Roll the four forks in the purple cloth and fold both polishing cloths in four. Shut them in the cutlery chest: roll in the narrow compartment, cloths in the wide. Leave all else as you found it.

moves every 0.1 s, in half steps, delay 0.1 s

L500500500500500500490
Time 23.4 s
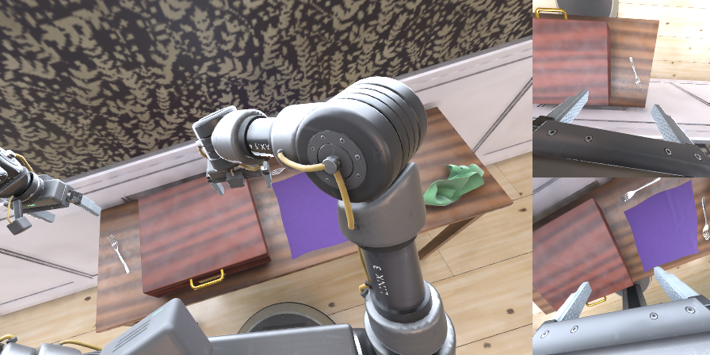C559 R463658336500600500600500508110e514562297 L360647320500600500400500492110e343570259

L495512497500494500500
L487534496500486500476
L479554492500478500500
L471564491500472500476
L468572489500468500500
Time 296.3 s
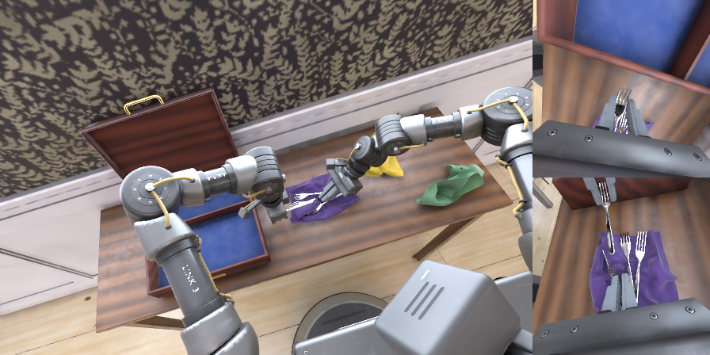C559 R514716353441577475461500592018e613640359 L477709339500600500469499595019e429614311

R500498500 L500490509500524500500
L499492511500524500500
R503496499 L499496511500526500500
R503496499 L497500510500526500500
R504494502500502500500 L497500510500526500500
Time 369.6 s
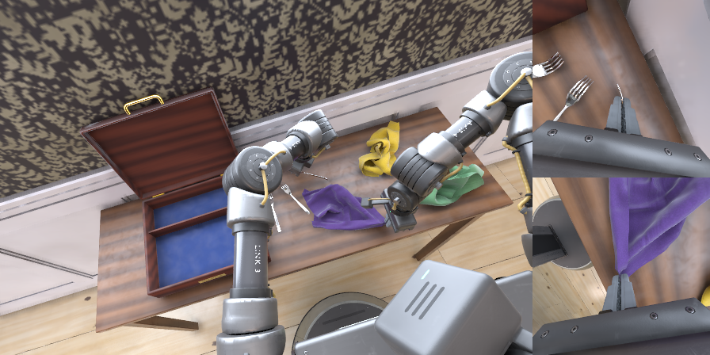C559 R560715329500600500485500599003e604616357 L490716384475594522540489591003e473626326

L486486502512476499500
L485490504513476500500
L485490504514476498500
L488494503512476497500
L485494504512476497500
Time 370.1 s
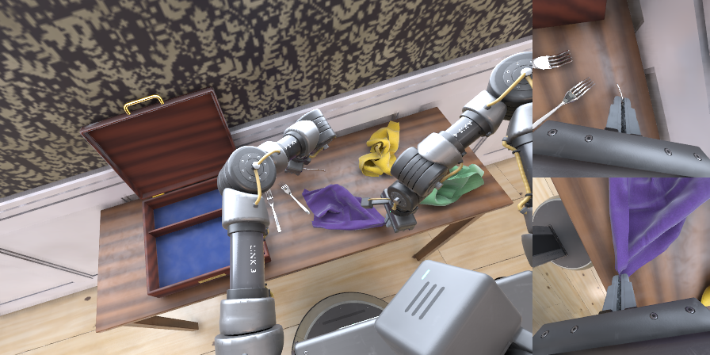C559 R560715329500600500485500599003e604616357 L487713385472592527519478596003e470625325

L485498504512476497500
L484500506515476496500
L484502506515476496500
L483504507515474496500
L483504507515476496500
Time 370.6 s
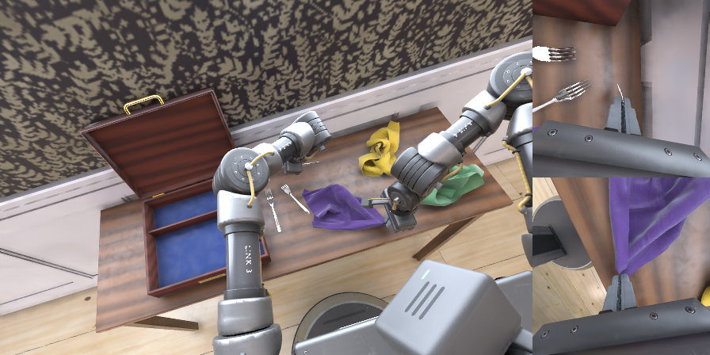C559 R560715329500600500485500599003e604616357 L483713387468589531498466594003e467627326

L485504508515476496500
L487502505512480497500
L489502504511484496500
hold
hold
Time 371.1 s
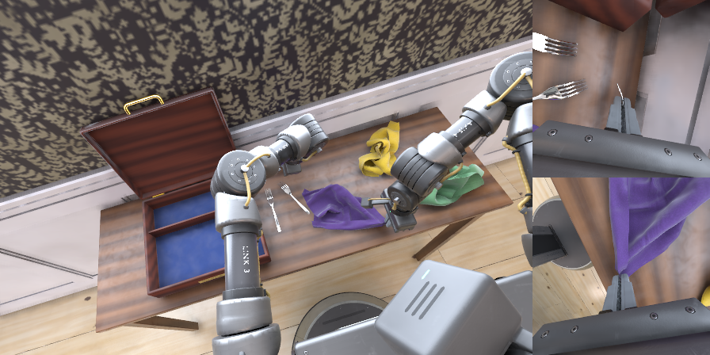C559 R560715329500600500485500599003e604616357 L480714388465587535483458589003e465628326

L500500500
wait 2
L500506500
L500514500
L500520500
L500520500
L500516500
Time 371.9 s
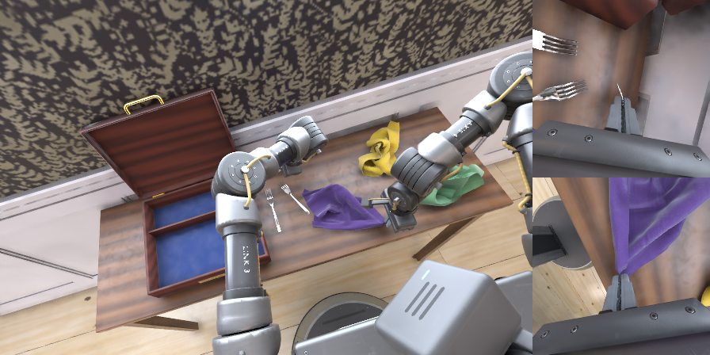C559 R560715329500600500485500599003e604616357 L480717388465587535483458589003e465631326

L500512500500500500510e506502501
L501506498500500500504
L501502498500500500508
L501498498
L501498498500500500513
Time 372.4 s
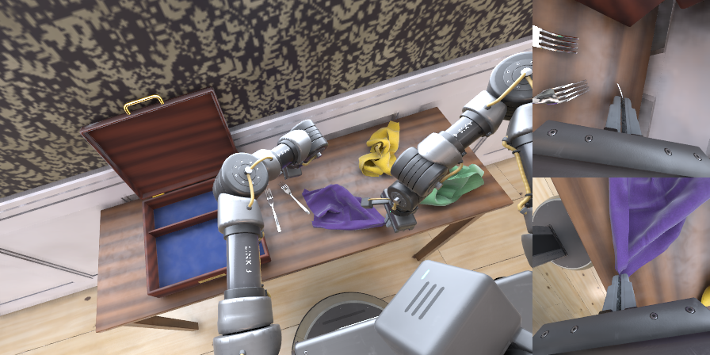C559 R560715329500600500485500599003e604616357 L480719388465587535483458589004e466631326

L500496496
L501496494500500500504
L502492492
L503490490500500500503
L503486488
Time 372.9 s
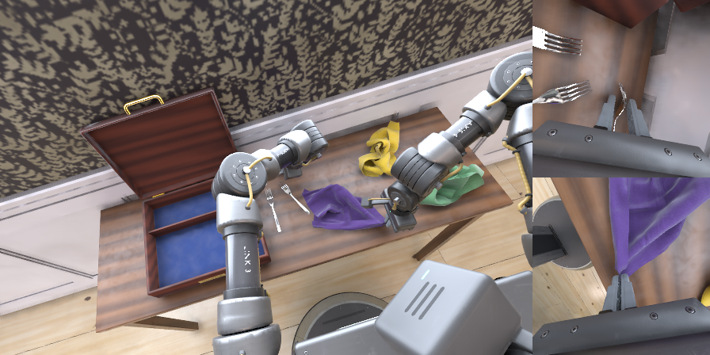C559 R560715329500600500485500599003e604616357 L480718387465587535483458589025e465630326

L502484486
L503484484
L504484482e499476497
L506484483498502499500e502470496
L508482484496506498500e498466495
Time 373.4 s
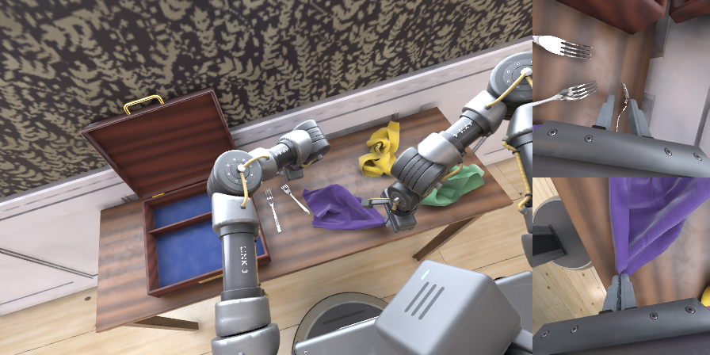C559 R560715329500600500485500599003e604616357 L481714383466587535483458589024e464625325

L509482482493512497500e492466494
L509482482489516495503e486468493
L511482481487522494500
L515482483486528493500
L515480483484532492500
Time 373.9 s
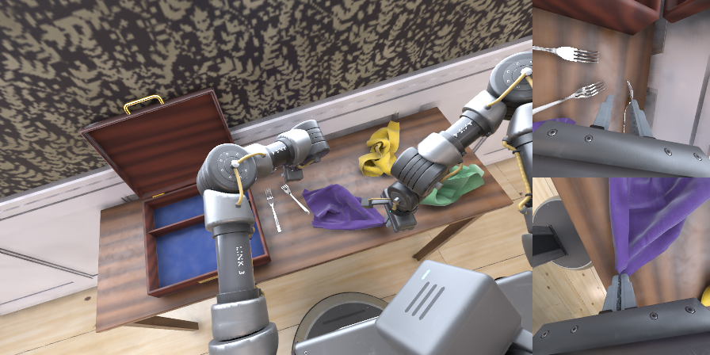C559 R560715329500600500485500599003e604616357 L484710378473591532494465593027e460617323

L516482481484534492500
L514484480484536492500
L514486480484538492500
L514488480484538492500
L514488480485536495500
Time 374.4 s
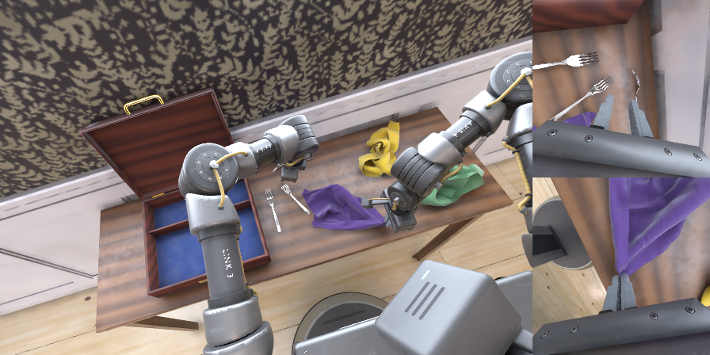C559 R560715329500600500485500599003e604616357 L488705374488596525522478595027e453613320

L511492481487532496500
L509494477486532498500
L505498476485530499500
L501500474487528500500e500488496
L500502471487528500500
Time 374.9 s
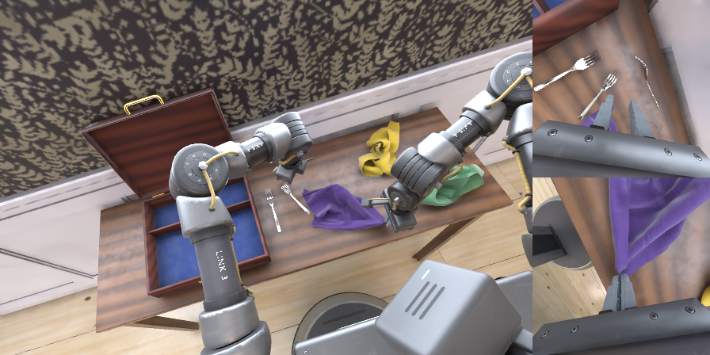C559 R560715329500600500485500599003e604616357 L490704368497599515547488587027e451611319

L497504470485528499500
L495504469485528499500
L494504471486526498500
L494502475488522497500
L496502480492516498500
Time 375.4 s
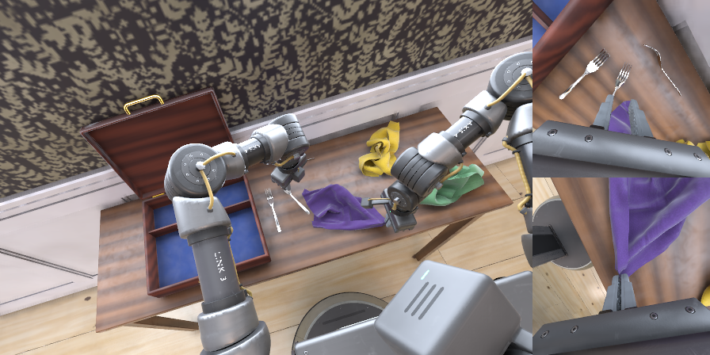C559 R560715329500600500485500599003e604616357 L489705361500600504567497574027e449610318

L499502488496510500500
hold
hold
L494500517508496502496
L488502534516490503489
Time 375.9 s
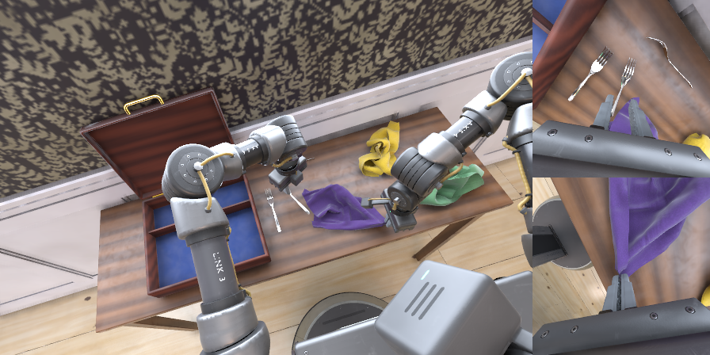C559 R560715329500600500485500599003e604616357 L489705359500600501571499570027e449610318

L486502547522486504500
L486502553527486504493
L483502558531486506500
L482504560533484505497
L483504563533486505500e503508504
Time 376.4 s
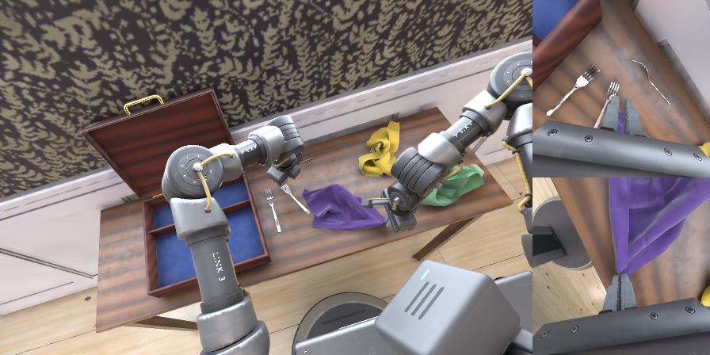C559 R560715329500600500485500599003e604616357 L485706372495597522563486576005e448612319

L482506565531488504500e505510504
L483506563530490503500
L484510561527494504500
L485520559524498505500
L487530554522500504500
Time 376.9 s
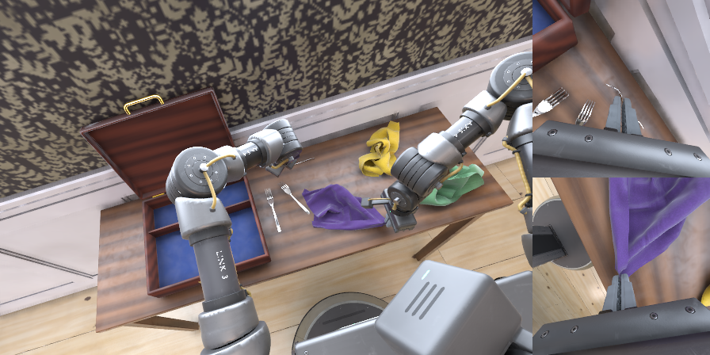C559 R560715329500600500485500599003e604616357 L480708388489589545557469576004e450617320

L493534534514500502500
L498534513
L499528502
L499522497
L501510498
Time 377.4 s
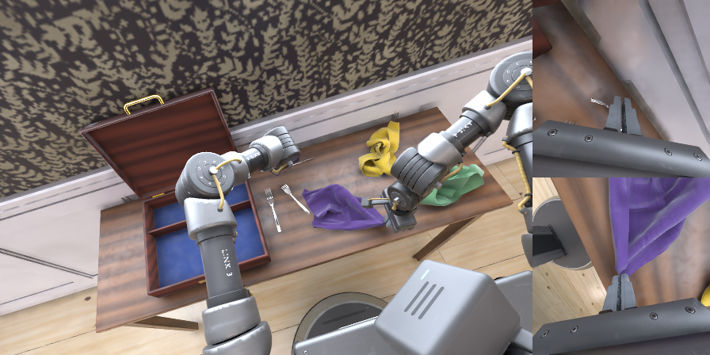C559 R560715329500600500485500599003e604616357 L479716394487585552558464573004e450624322

L502504496
L503500493
L503500490
L503498488
L502500487
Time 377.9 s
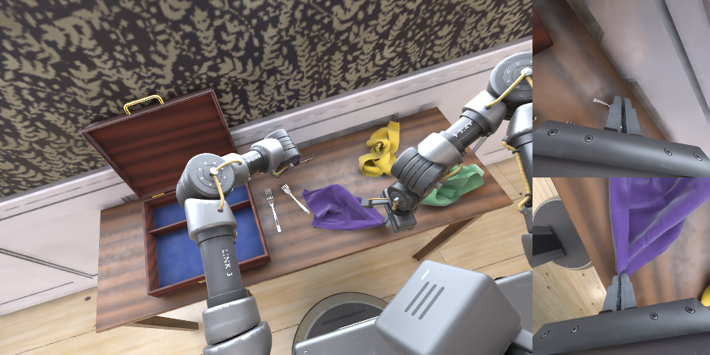C559 R560715329500600500485500599003e604616357 L479717392487585552558464573004e450624322

L502500486
L502496486
L503478484e500474496
L505464480
L507464477496502500500
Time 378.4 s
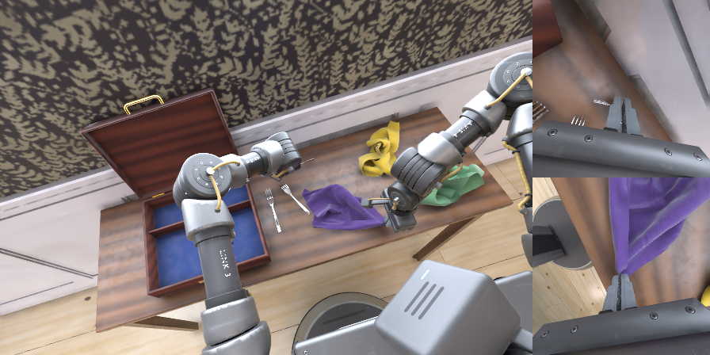C559 R560715329500600500485500599003e604616357 L480714388487585552558464573004e449619321

L509476471491502500504
L510486465482506500500
L514488462476508500507
L515488459470512499500
L517490455466514497504
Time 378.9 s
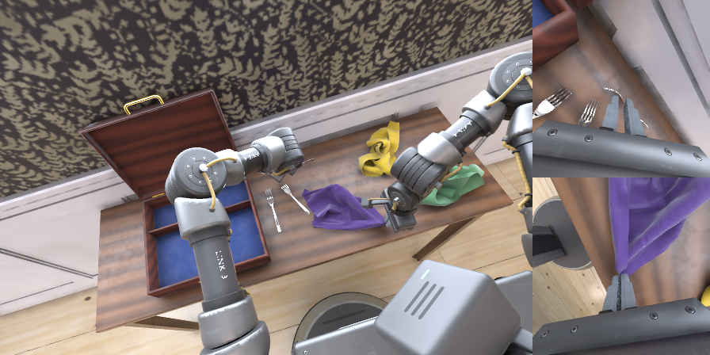C559 R560715329500600500485500599003e604616357 L483709380490591541561473575011e449614320

L514492456464516496500
L514494456462514495504
L515494460465514494500
L514494462468514493500
L511496468472512493500
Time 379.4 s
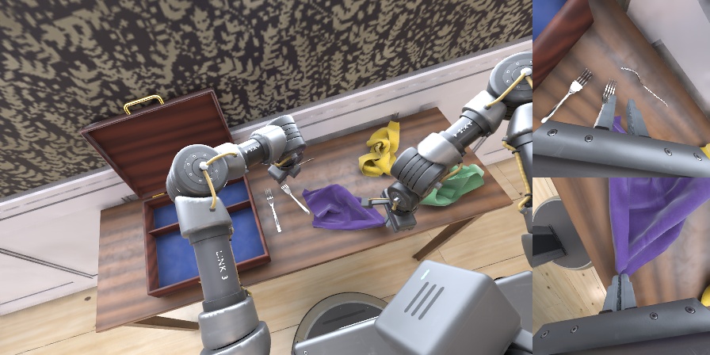C559 R560715329500600500485500599003e604616357 L487707370497599513570492571019e451612320

L508498475478508496500
L504498487487504498500
L503498495496502500503
hold
hold
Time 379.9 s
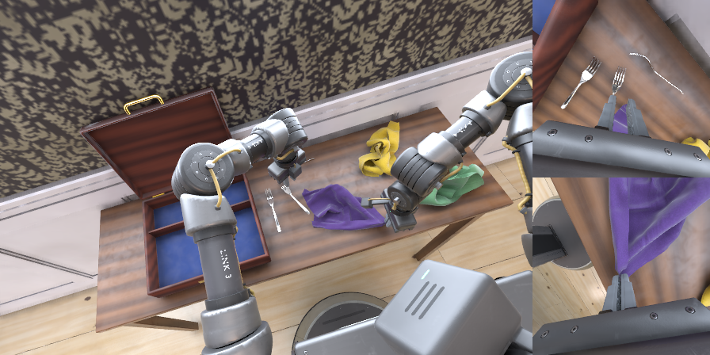C559 R560715329500600500485500599003e604616357 L488706365500600500573500568021e453612320

hold
hold
hold
L506516478500508500497
L511532459500514500496e486506498
L512544452501516498500e485512499
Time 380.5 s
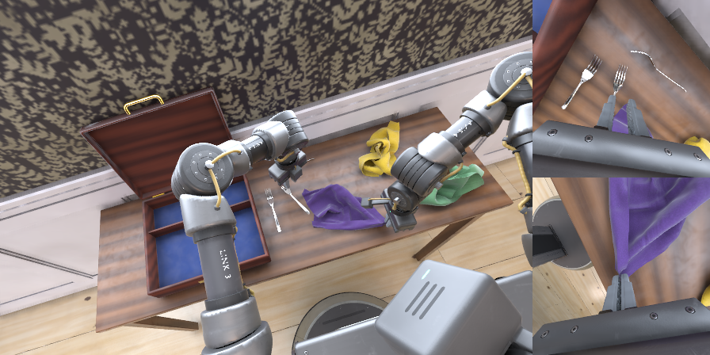C559 R560715329500600500485500599003e604616357 L489709362500600500577500564018e451613320

L510544460500514500500e488516501
L507542477
L504538491
L501530498
L500520500
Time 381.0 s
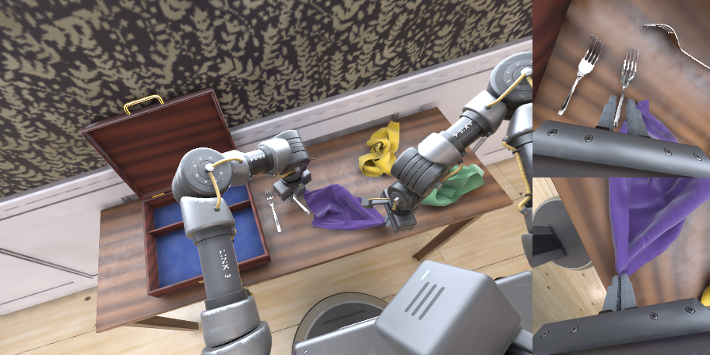C559 R560715329500600500485500599003e604616357 L491719356500600500580500560018e451618321

L498512499
L500508500
L500504500
hold
hold
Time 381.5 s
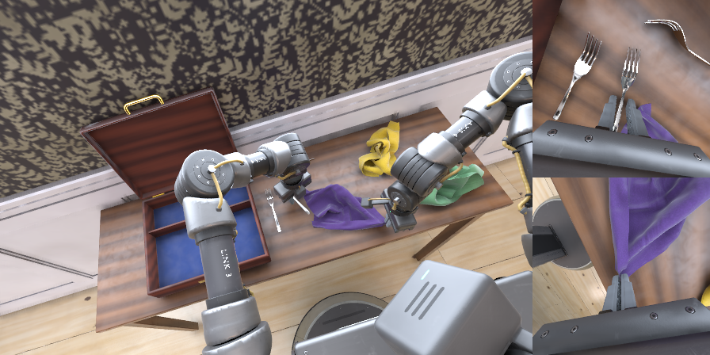C559 R560715329500600500485500599003e604616357 L491721356500600500580500560018e451620321

L500500500500500500492
hold
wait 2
L500500500500500500496
hold
hold
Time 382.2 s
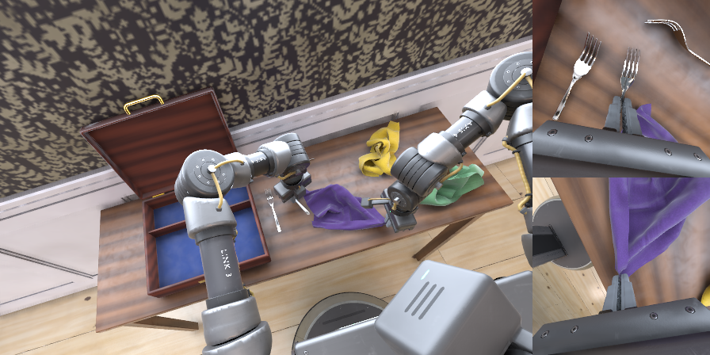C559 R560715329500600500485500599003e604616357 L491721356500600500580500560006e451620322

hold
hold
L500500500500500500490
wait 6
L495492497
L489486495500502500500
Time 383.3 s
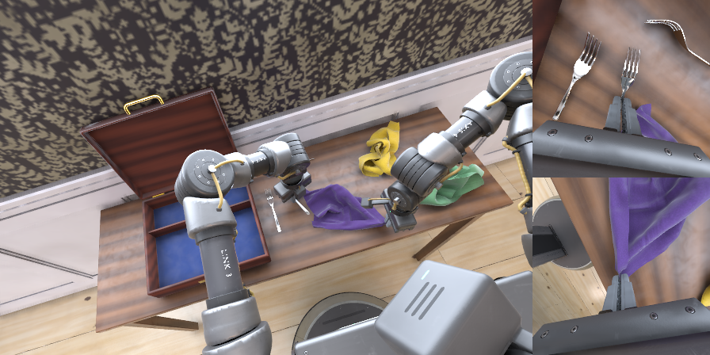C559 R560715329500600500485500599003e604616357 L491721356500600500580500560005e450619321

L485486495501508498500
L481494493500514500500
L478500490500524500500
L475500488500532500500
L473498487500536500500
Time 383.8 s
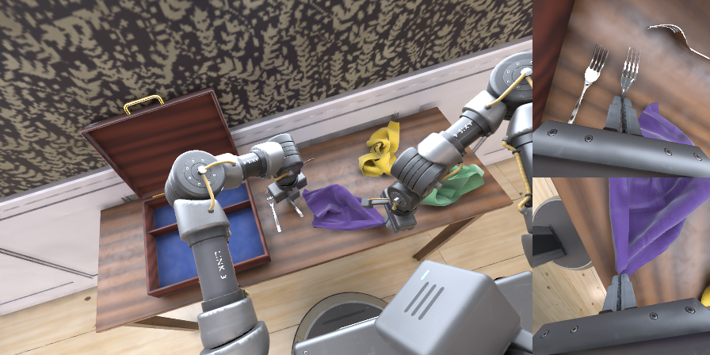C559 R560715329500600500485500599003e604616357 L486720354500600500589499546005e446617319

L475498488500536500500
L479500488500528500500
L484500492498520499500
L489502495498512499500
L493506497
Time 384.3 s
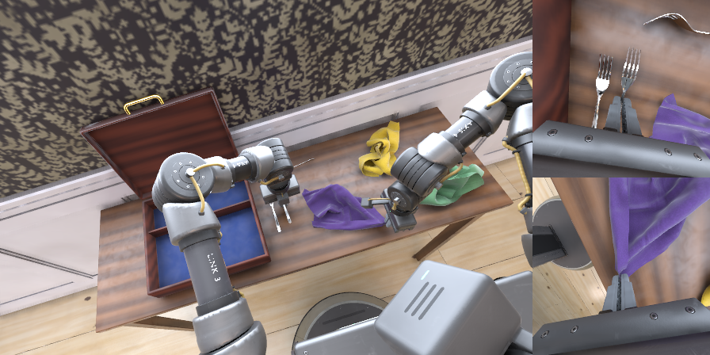C559 R560715329500600500485500599003e604616357 L481719352501600500597499526005e442615318

L495508497
L496510498
hold
hold
hold
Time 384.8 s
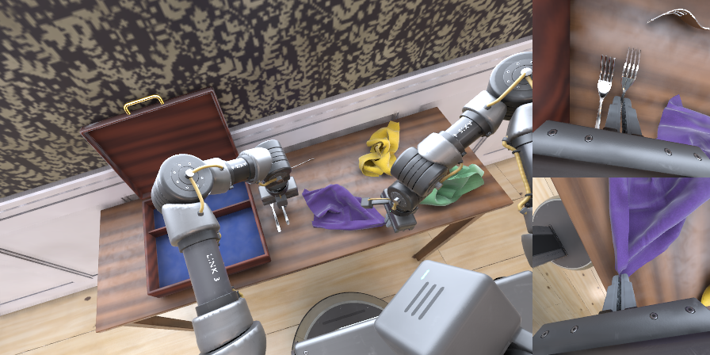C559 R560715329500600500485500599003e604616357 L480721351501600500597499525005e441616318

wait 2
L500500500500500500510
L500500500500500500504
L500500500500500500510
hold
L500490500502500501510
L500476500e503476495
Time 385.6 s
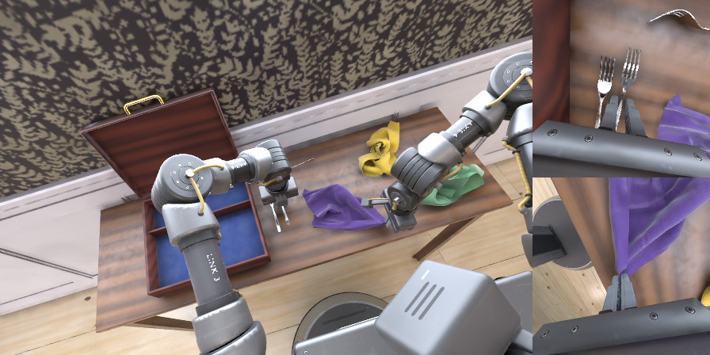C559 R560715329500600500485500599003e604616357 L480721352501600500597499525018e441616318

L500462500500500500500
L501458498
L501464498500498500503
L501478498500496500500
L505488498500492500500
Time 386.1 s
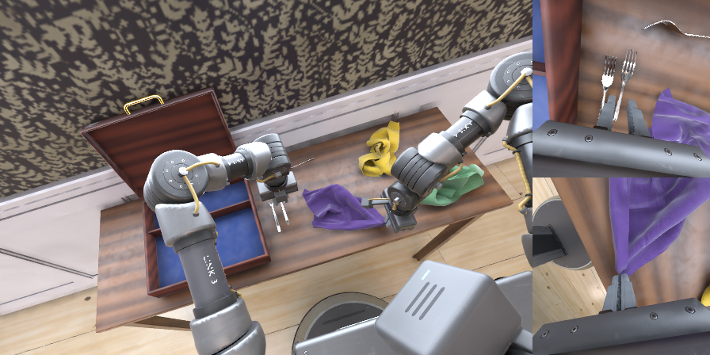C559 R560715329500600500485500599003e604616357 L480712351501600500596499526021e441610315

L509494495500488500500
L512494493500484500500
L516496490500480500500
L519496487500476500503
L522496486500472500500
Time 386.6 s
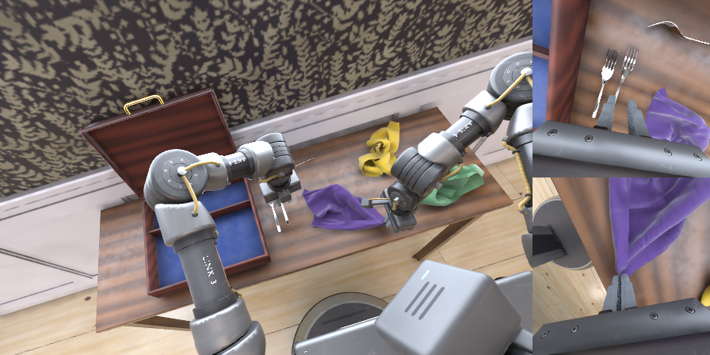C559 R560715329500600500485500599003e604616357 L484711349501600500591499541021e442609316

L523496484500468500504
L524496483500466500500
L526496483500464500500
L526496483500462500500
L528496483498462499500e515500505
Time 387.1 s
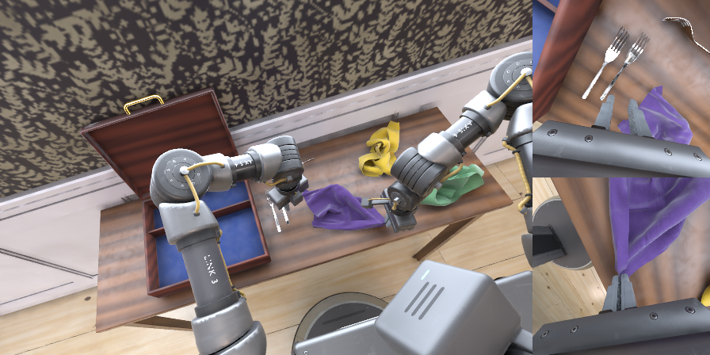C559 R560715329500600500485500599003e604616357 L490710346500600501575499566025e443611317

L529498481498462499500
L529498481500460500503
L529498481500460500500
L527498484500462500500
L527498484500464500500
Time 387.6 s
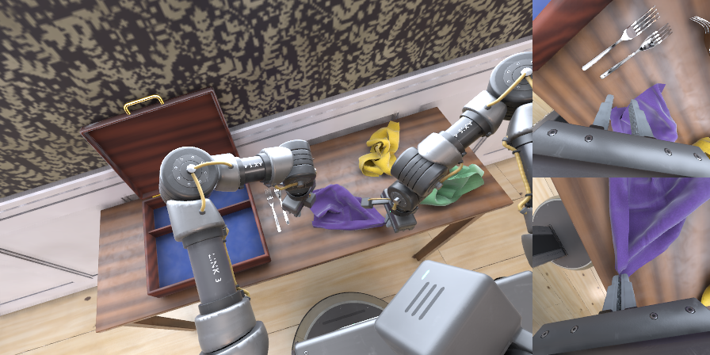C559 R560715329500600500485500599003e604616357 L497709341501600501549499587028e447611318

L526498483500466500500
L524498483500468500500
L520498485500470500500
L519498487500472500500
L517500488500476500500
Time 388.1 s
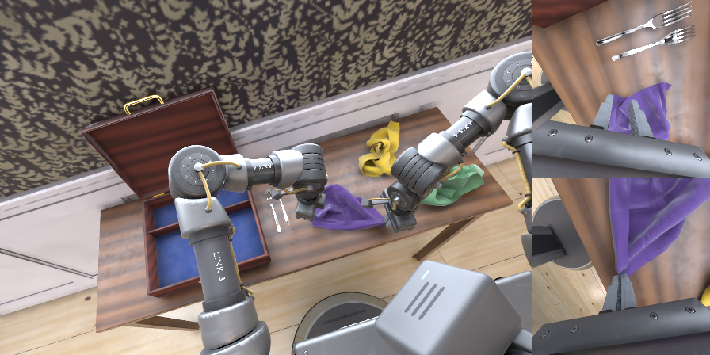C559 R560715329500600500485500599003e604616357 L503709337500600501523499597028e450613320

L515500492500480500500
L510498494500486500500
hold
L501500498
Le503494499
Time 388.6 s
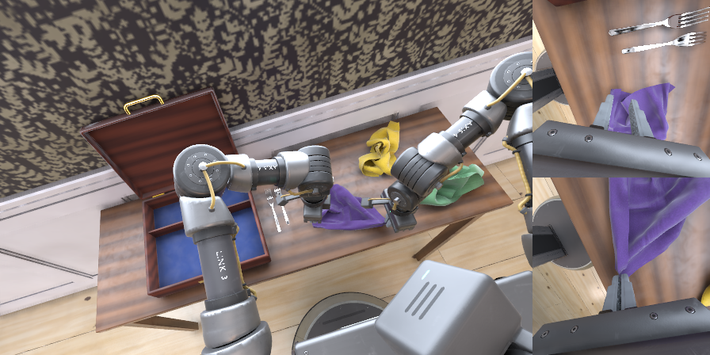C559 R560715329500600500485500599003e604616357 L505709336500600501513499599028e452613320

hold
hold
L499514497
L498530495500500500497
L497540492
